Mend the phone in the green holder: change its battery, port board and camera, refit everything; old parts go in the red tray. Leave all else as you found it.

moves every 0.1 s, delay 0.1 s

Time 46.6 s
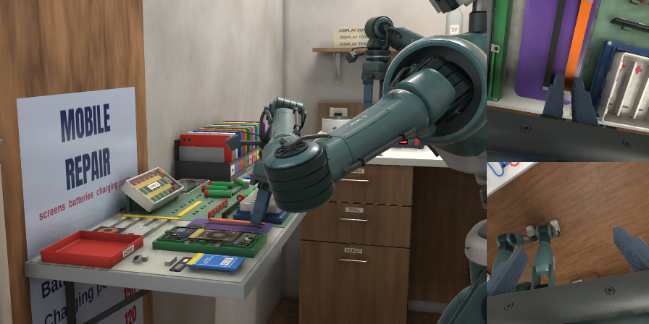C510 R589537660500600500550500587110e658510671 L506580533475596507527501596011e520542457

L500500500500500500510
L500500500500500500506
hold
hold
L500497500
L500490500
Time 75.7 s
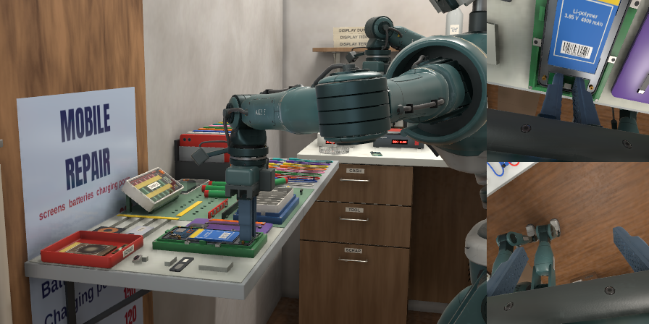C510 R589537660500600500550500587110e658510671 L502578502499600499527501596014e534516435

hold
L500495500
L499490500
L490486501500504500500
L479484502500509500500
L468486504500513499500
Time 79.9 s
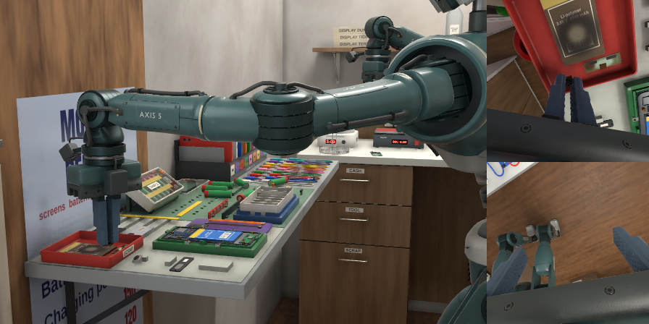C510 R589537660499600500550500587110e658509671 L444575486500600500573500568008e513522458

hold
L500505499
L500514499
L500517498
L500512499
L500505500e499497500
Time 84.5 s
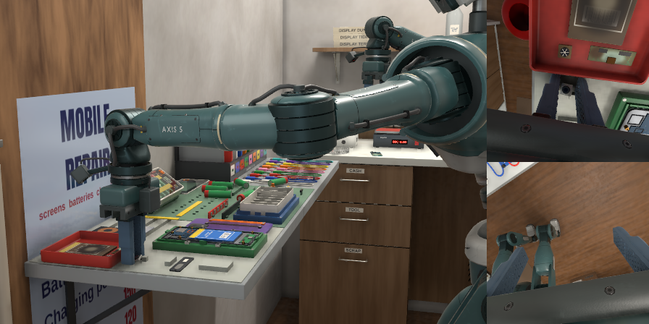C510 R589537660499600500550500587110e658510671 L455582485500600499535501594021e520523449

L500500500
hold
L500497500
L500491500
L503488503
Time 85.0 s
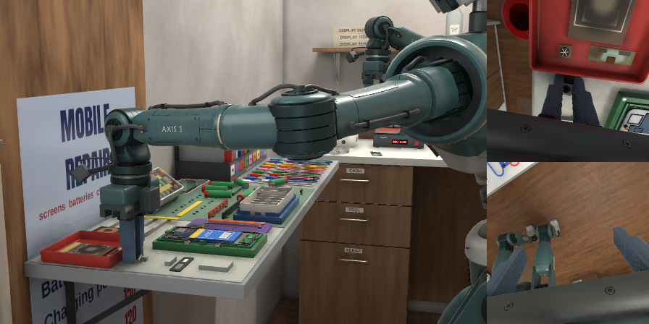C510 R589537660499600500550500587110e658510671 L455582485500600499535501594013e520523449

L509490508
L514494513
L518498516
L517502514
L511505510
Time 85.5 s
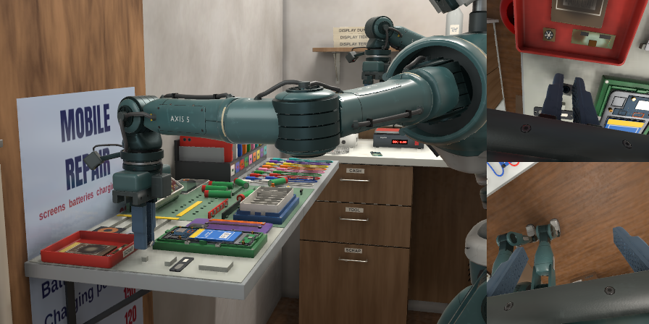C510 R589537660499600500550500587110e658510671 L460578490499600499535501594013e521522447

L505507505
L502508502
L500508501
L500508500
L500505500e500498500
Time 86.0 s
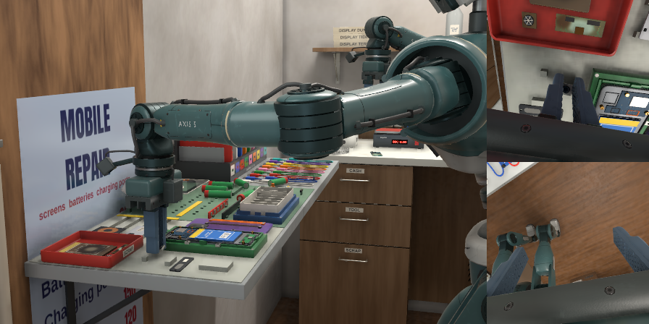C510 R589537660499600500550500587110e658510671 L463581493500600499535501594013e522523447

Le499495500
hold
hold
hold
L500501500500500500510
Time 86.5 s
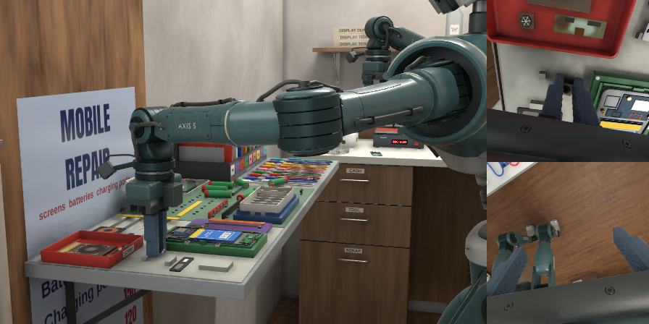C510 R589537660500600500550500587110e658510671 L463582493500600499535501594013e521522447

L500501500500500500506
hold
hold
L500496500
L500490500
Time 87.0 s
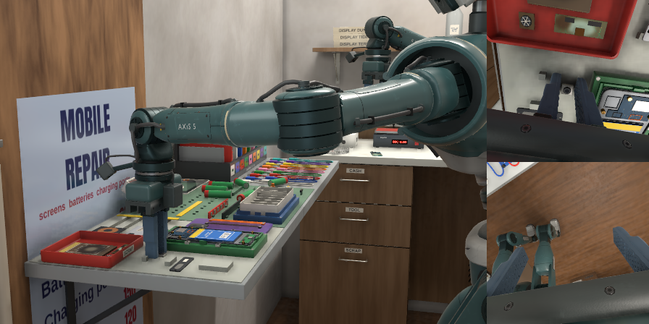C510 R589537660499600500550500587110e658510671 L463583493500600499535501594019e521522447

L500485500
L500483500
L500487500500502500494
L501493500500507500500
L502497500500511500500
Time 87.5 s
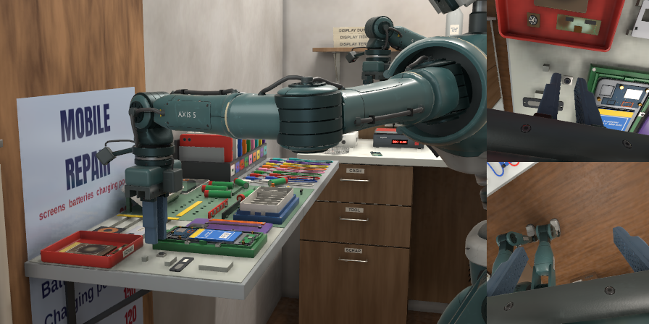C510 R589537660499600500550500587110e658510671 L463576493500600499536501593015e522520446

L502498500500515500500
L503499499500517500500
L504500499500518500500
L504500499500518500500
L503500500500518499500
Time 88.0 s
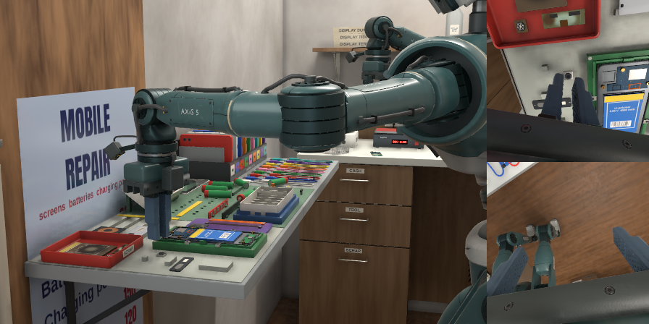C510 R589537660499600500550500587110e658510671 L465575492499600500560501580013e523520445

L502501500500516499500
L501501500500513500500
L501501500500509500500
hold
hold
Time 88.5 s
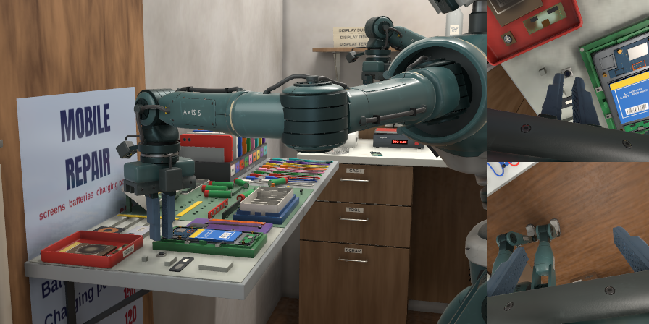C510 R589537660499600500550500587110e658510671 L466575492500600500579500562013e523520445

hold
L500511499500497500500
L499520499500494500500
L499518499
L500510500
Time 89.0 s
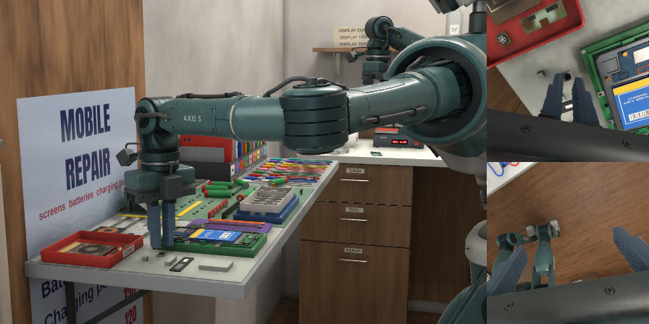C510 R589537660499600500550500587110e658510671 L466580492500600500577500564013e523521445

hold
hold
hold
L500501500500500500494
hold
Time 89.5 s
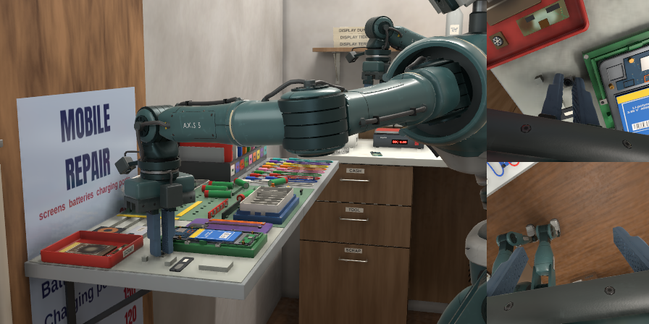C510 R589537660499600500550500587110e658510671 L466582492500600500576500565013e523521445

hold
hold
L500497500
L500491500
L500486500
L500484500
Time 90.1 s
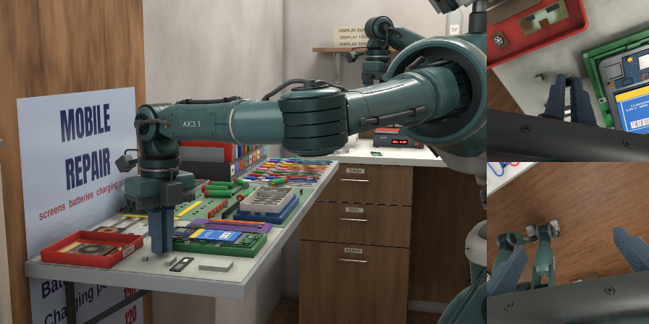C510 R589537660500600500550500587110e658510671 L466580492500600500576500565009e523521445

L501484505500499500500
L504486514
L507491523500499500500
L508497527500498500500
L507502525500498500500
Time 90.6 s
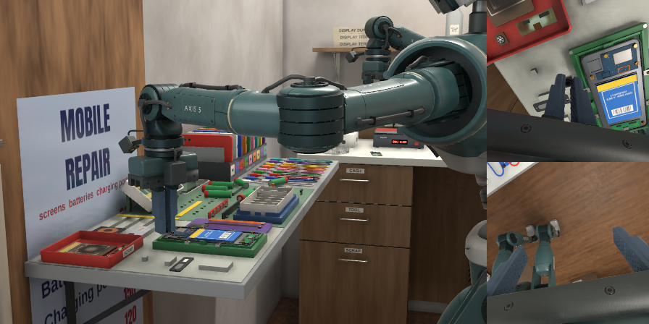C510 R589537660499600500550500587110e658510671 L467573497500600500575500566009e522520446

L505505517
L503505509
L501503503
hold
hold
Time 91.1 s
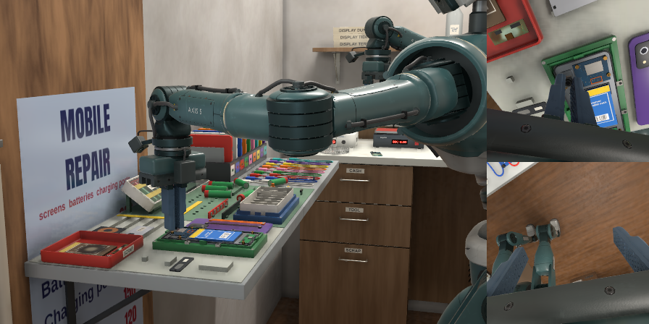C510 R589537660499600500550500587110e658510671 L469575505500600499574500567009e519522450

hold
L500505500500498500500
L499509500500496500500
L499509500
L500506500
L501503500
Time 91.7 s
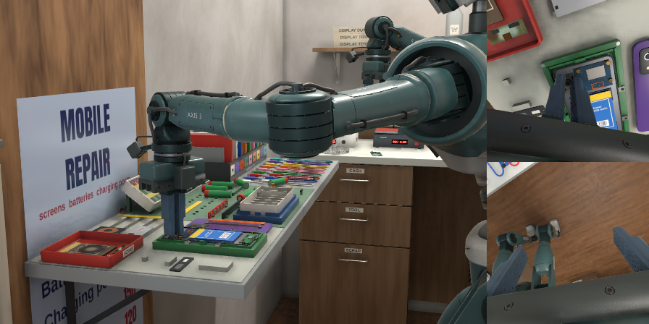C510 R589537660499600500550500587110e658510671 L469577505500600500571500570009e519523450

hold
L500502500
hold
L500502500500500500506
L500501500
L500500500
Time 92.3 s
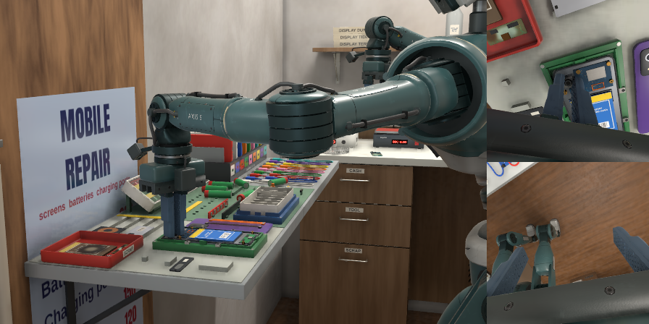C510 R589537660499600500550500587110e658510671 L469578505500600500571500570014e519523450

hold
hold
hold
hold
L500496500
L502492501500499500503
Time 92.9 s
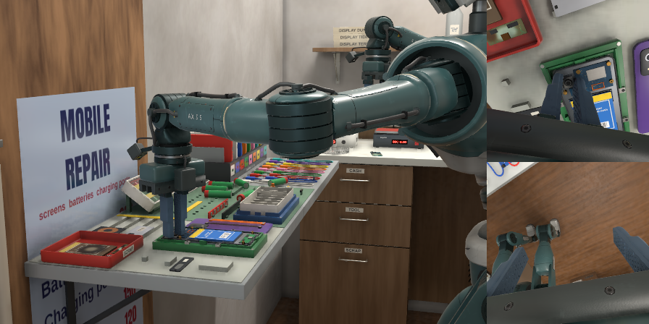C510 R589537660499600500550500587110e658510671 L469578505500600500572500570015e519523450

L509487510500495500500
L519485520500491500500
L528487530500488500500e495496506
L534492536500485500500
L537498539500483500500
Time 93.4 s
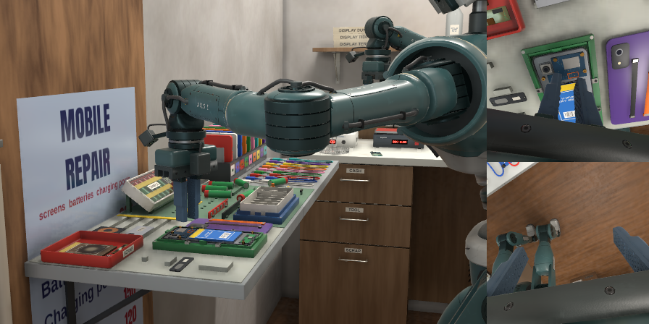C510 R589537660499600500550500587110e658510671 L476572513500600499563501578018e518522451

L536502538501483500500
L533505535501483499500
L530507531500483499500
L522510522500485500500
L513510513501489500500
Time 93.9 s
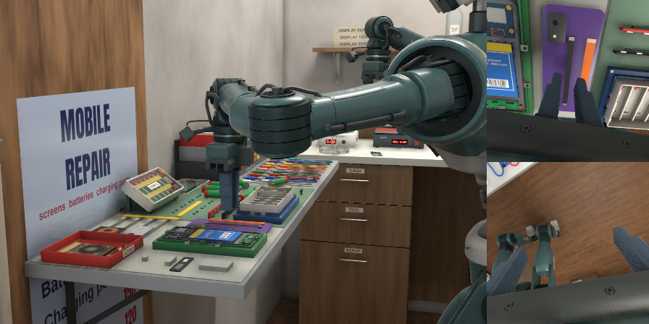C510 R589537660500600500550500587110e658510671 L495573532500600499536501593018e512525460

L505507506501494499500
hold
L500500500500499500500
hold
hold
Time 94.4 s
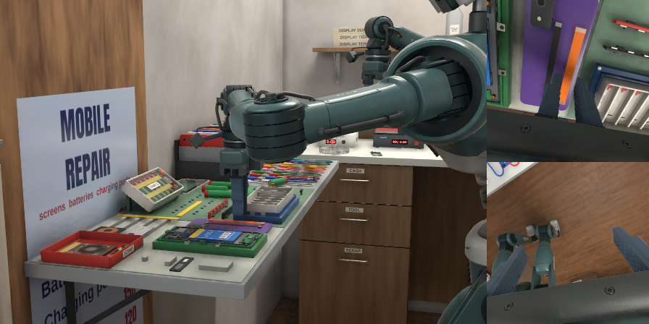C510 R589537660499600500550500587110e658510671 L498576536500600500526500597018e511526463

L500509500500501500500
L500517501
L500515501
L500508500
hold
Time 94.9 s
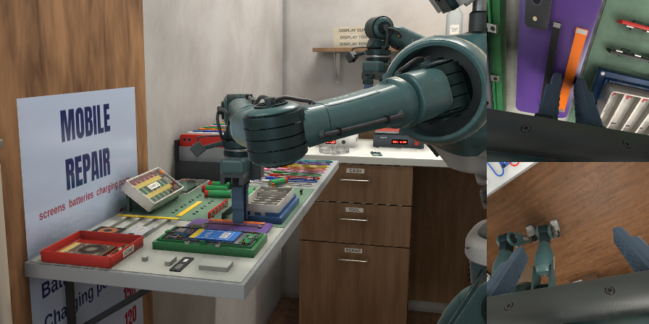C510 R589537660499600500550500587110e658510671 L498581536500600500526500596018e511528463

hold
hold
L500502500500500500490
Le499496501
hold
hold
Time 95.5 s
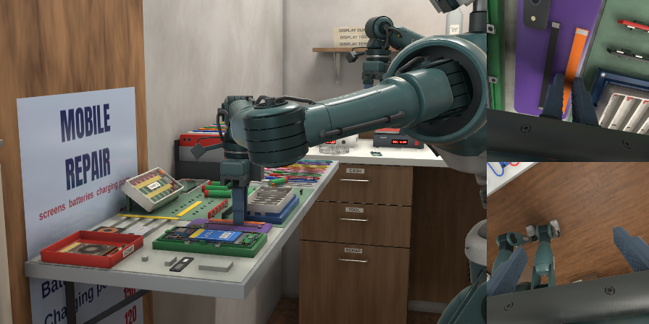C510 R589537660499600500550500587110e658510671 L498581536500600500527500596011e511527463

L500496499
L500487499
L498479494
L495478483
L491483469
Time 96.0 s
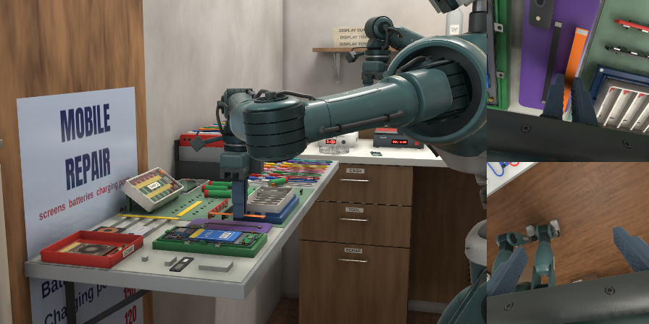C510 R589537660500600500550500587110e658510671 L498576535500600500526500596011e511525462

L488490458
L487497455
L487503457
L489507465
L493510478499500500500
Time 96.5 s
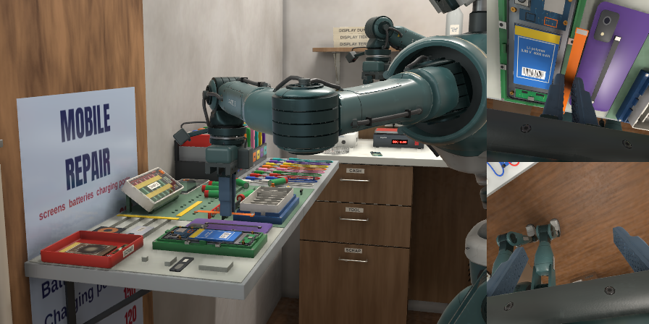C510 R589537660499600500550500587110e658510671 L492572514500600500526500596011e522521446

L497509490
L499505496
hold
hold
hold
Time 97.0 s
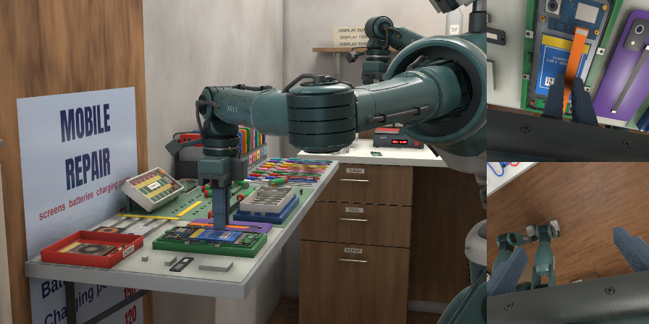C510 R589537660499600500550500587110e658510671 L490575508500600499526501596011e525520443

L500504501
L501508501
L501509500
L501506500
L500503500
hold
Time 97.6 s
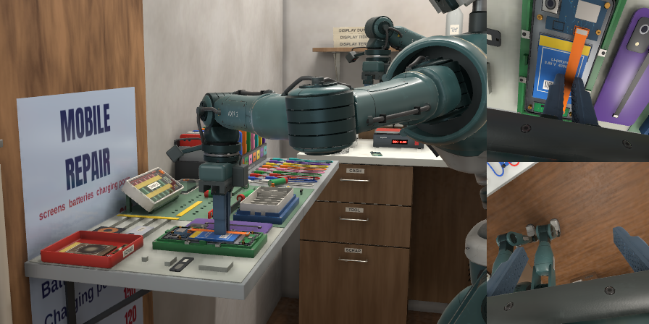C510 R589537660499600500550500587110e658510671 L490578508500600499526501596011e525520443

hold
L500501500500500500510
L500500500500500500506
hold
hold
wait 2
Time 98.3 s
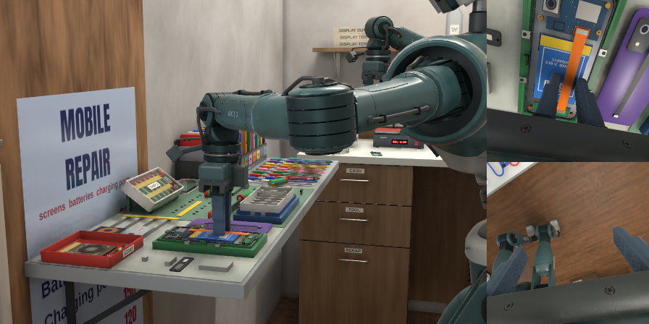C510 R589537660499600500550500587110e658510671 L490578508500600499526501596021e525520443

hold
hold
hold
L500497500
L499494500
L497495501
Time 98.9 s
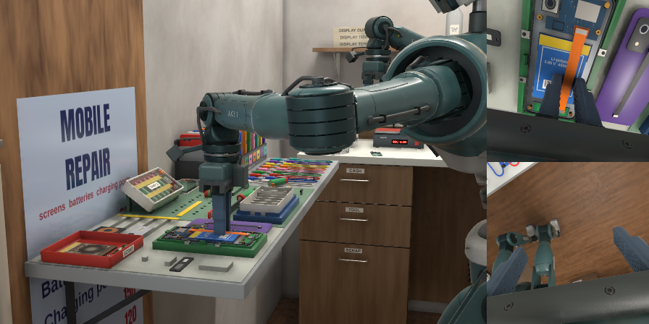C510 R589537660499600500550500587110e658510671 L490577508500600499526501596017e525520443

L494498502
L495499501
hold
hold
L500500500500500500489
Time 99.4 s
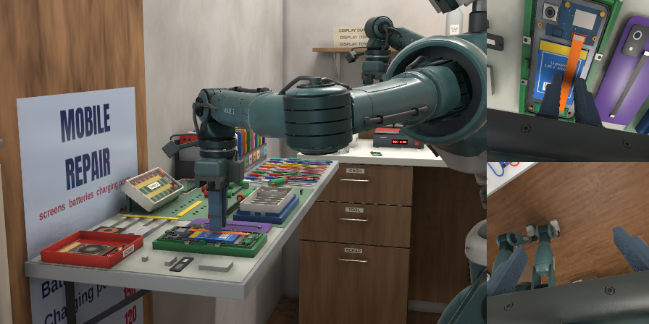C510 R589537660499600500550500587110e658510671 L489576509500600499526501596017e524520443

hold
hold
hold
hold
L500503500
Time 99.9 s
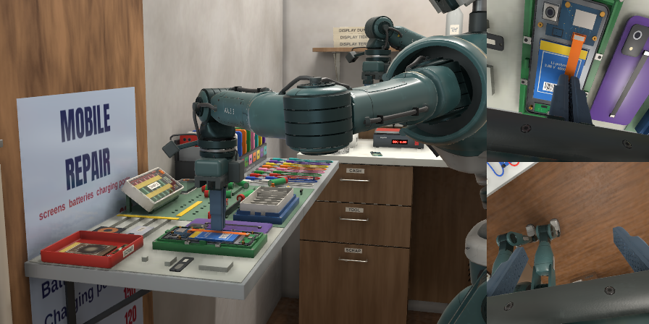C510 R589537660499600500550500587110e658510671 L489576509500600499526501596002e524520444

L500506500
L500507500
L500507500
L500509500
L500511500
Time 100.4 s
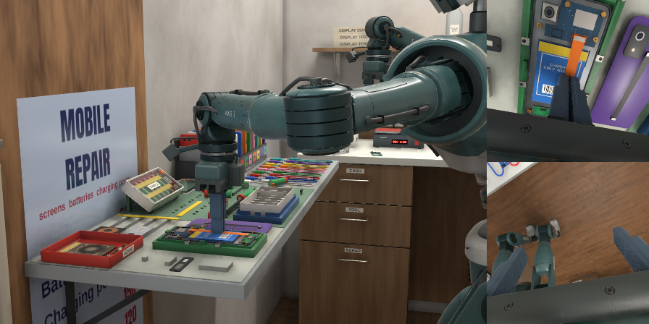C510 R589537660499600500550500587110e658510671 L489578509499600500526501596002e524521444

L500511500
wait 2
L500502500
L501494501500500499511
L503487509
L507484519
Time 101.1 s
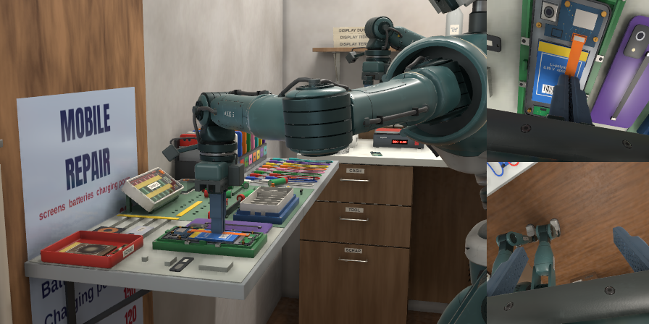C510 R589537660500600500550500587110e658510671 L489577509500600499526501596003e524521444

L510490528
L512496533e483501520
L512501533e483504523
L511504530e486507520
L508508521e491507514
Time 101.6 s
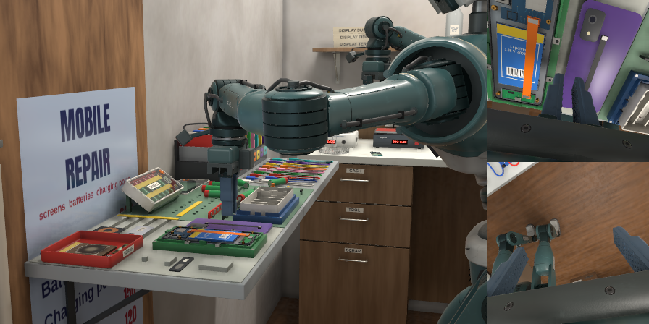C510 R589537660499600500550500587110e658510671 L494573523500600499526501596013e517522453

L504508512e495504508
L502505505
hold
hold
hold
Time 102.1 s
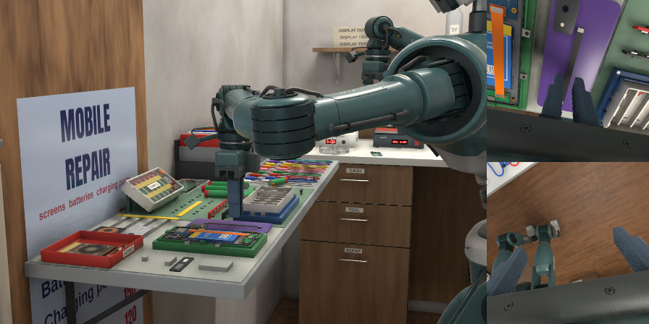C510 R589537660499600500550500587110e658510671 L496576529500600499526501596013e514524457

L500509500
L500517500500501500500
L500516500
L500509500
hold
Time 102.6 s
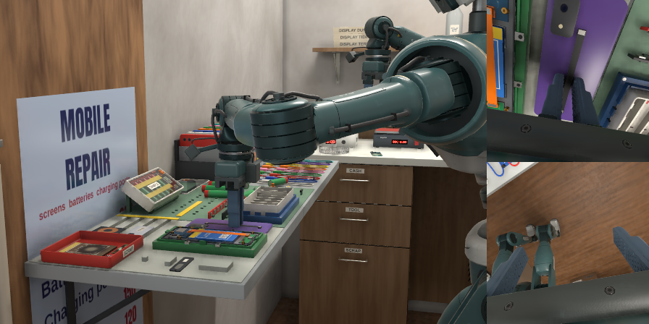C510 R589537660499600500550500587110e658510671 L496581529500600499527501596013e514526457

hold
L500502500
hold
L500502500500500500487
hold
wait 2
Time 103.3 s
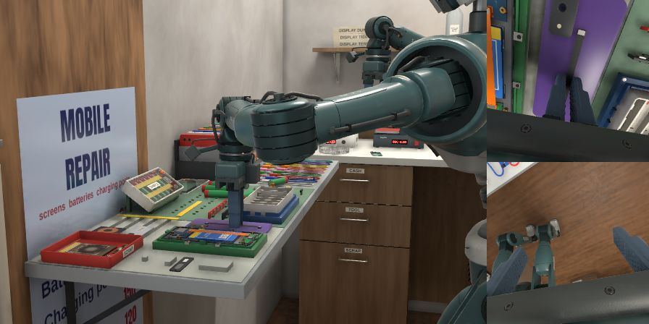C510 R589537660499600500550500587110e658510671 L496581529500600500527500596007e514526457

L500500499
L500492499
L500482498
L497478489
L493480477
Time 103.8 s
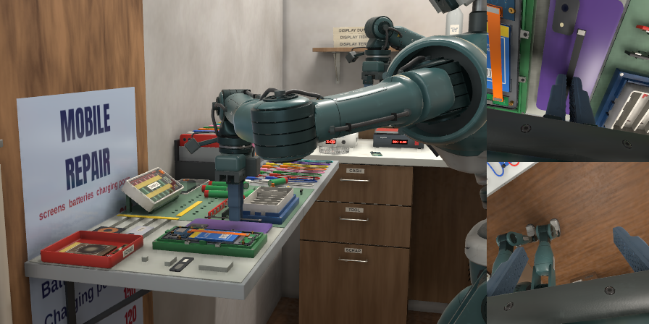C510 R589537660500600500550500587110e658510671 L496576529500600500527500596007e514525457

L489487464
L487493456
L487500455
L489506461
L492509473
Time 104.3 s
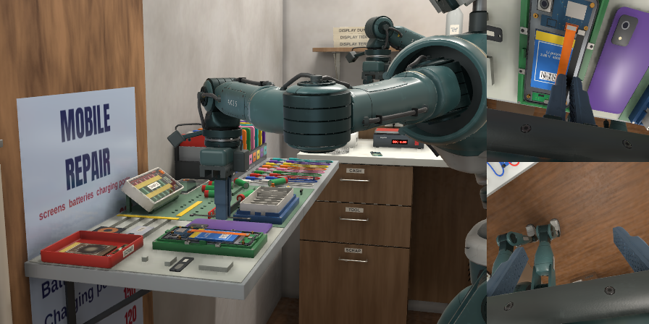C510 R589537660499600500550500587110e658510671 L490572508500600500527500596007e524520444

L495510485
L497507494
hold
hold
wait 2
L501504500500499500500
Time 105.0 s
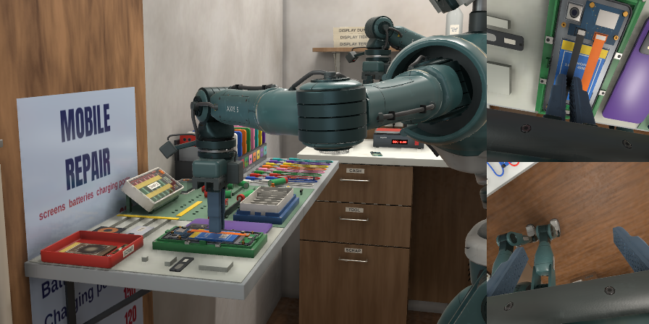C510 R589537660499600500550500587110e658510671 L488575503500600500527500596007e528519440

L501508500
L501508499
L500506500
L500503500
hold
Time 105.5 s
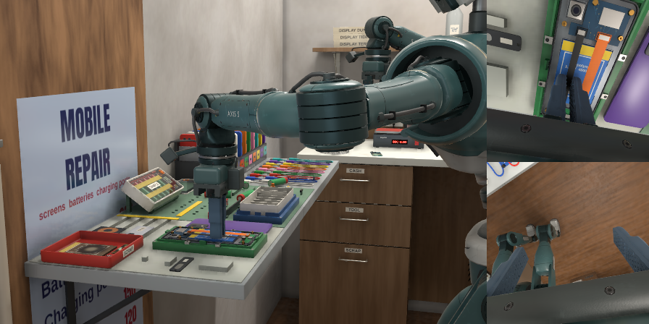C510 R589537660499600500550500587110e658510671 L489578502500600500526500596007e528519440

hold
L500501500500500500510
L500500500500500500506
hold
hold
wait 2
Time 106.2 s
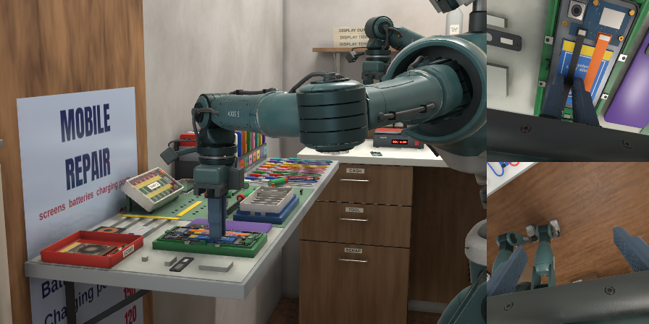C510 R589537660499600500550500587110e658510671 L489578502500600500526500596012e528519440

L500497500
L499495501
L497495501
L495497502
L496499501
hold
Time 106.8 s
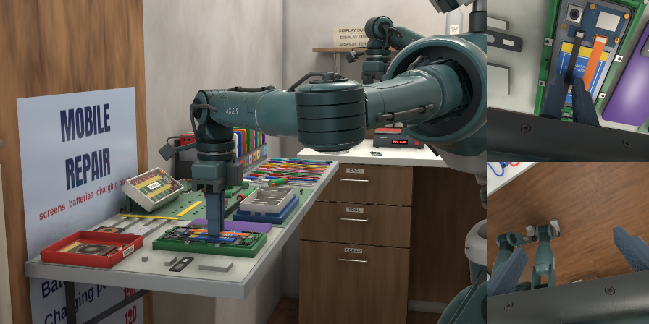C510 R589537660499600500550500587110e658510671 L488576503500600500526500596013e528519440

hold
L500500500500500500494
hold
hold
hold
hold
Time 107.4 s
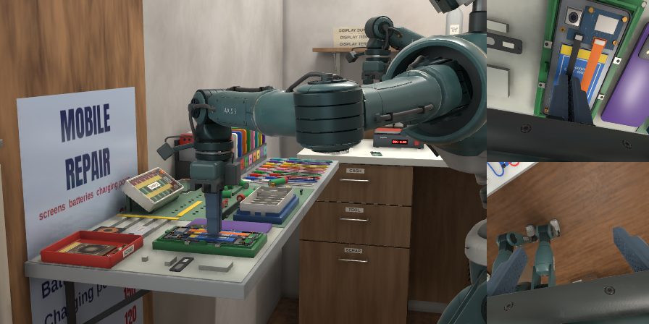C510 R589537660499600500550500587110e658510671 L487576503500600500526500596003e527519440

L500503500
L500506500
L500507500
L500507500
L500509500
L500510499
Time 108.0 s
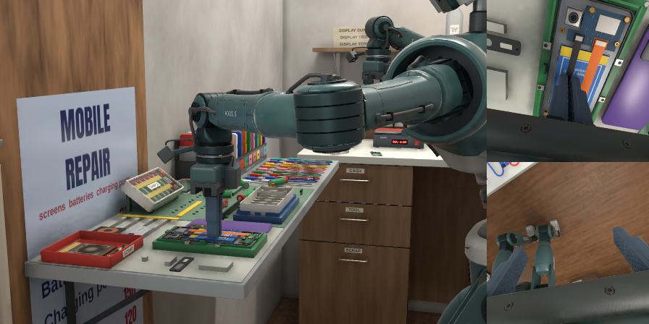C510 R589537660499600500550500587110e658510671 L487578503500600500526500596003e527519440

L500511499
hold
hold
L500502499
L498494500499500499540
L488487505500500500540
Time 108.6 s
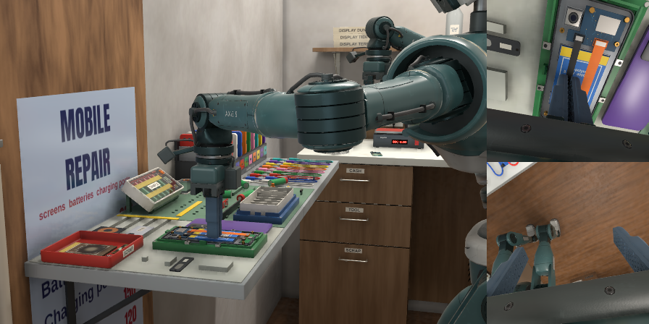C510 R589537660499600500550500587110e658510671 L487578503500600500526500596003e527520441

L476483511500500501540
L464486515500500500534e478502523
L457492517
L454495518
L455498519
